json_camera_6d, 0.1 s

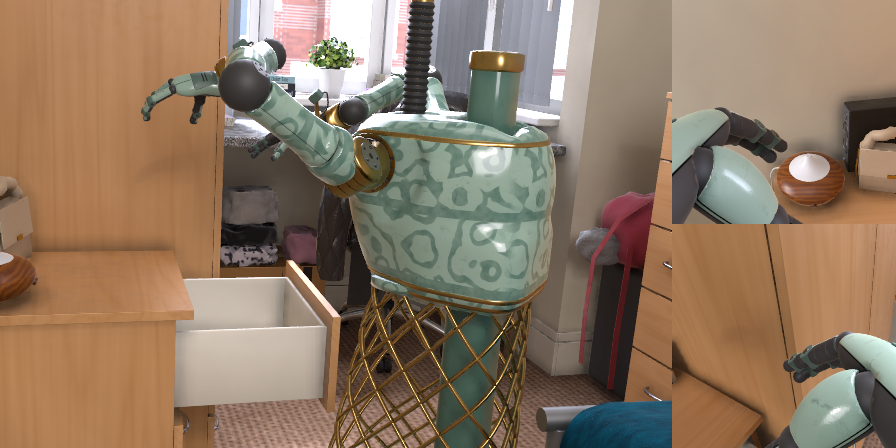R -148 -144 1693, -71 64 -30, -52 -20 83, 81, tips 13 -10 103, 18 89 104, 3 90 105. L -281 -185 1408, -52 61 60, 79 6 62, 76, tips 13 5 104, 18 -84 105, 3 -84 105. Camera 653, 6 -97 -22
{"right": {"position": [-0.148, -0.144, 1.693], "rotation": [-0.472, -0.743, -0.475, -0.523, -0.198, 0.829], "gripper": 0.081, "thumb": [0.013, -0.010, 0.103], "index": [0.018, 0.089, 0.104], "middle": [0.003, 0.090, 0.105]}, "left": {"position": [-0.281, -0.185, 1.408], "rotation": [-0.338, -0.793, 0.507, 0.785, 0.059, 0.616], "gripper": 0.076, "thumb": [0.013, 0.005, 0.104], "index": [0.018, -0.084, 0.105], "middle": [0.003, -0.084, 0.105]}}

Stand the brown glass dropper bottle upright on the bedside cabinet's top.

{"right": {"position": [-0.147, -0.144, 1.693], "rotation": [-0.471, -0.743, -0.475, -0.523, -0.199, 0.829], "gripper": 0.081, "thumb": [0.013, -0.010, 0.103], "index": [0.018, 0.089, 0.104], "middle": [0.003, 0.090, 0.105]}, "left": {"position": [-0.269, -0.141, 1.436], "rotation": [-0.312, -0.706, 0.636, 0.839, 0.109, 0.533], "gripper": 0.076, "thumb": [0.013, 0.005, 0.104], "index": [0.018, -0.084, 0.105], "middle": [0.003, -0.084, 0.105]}}
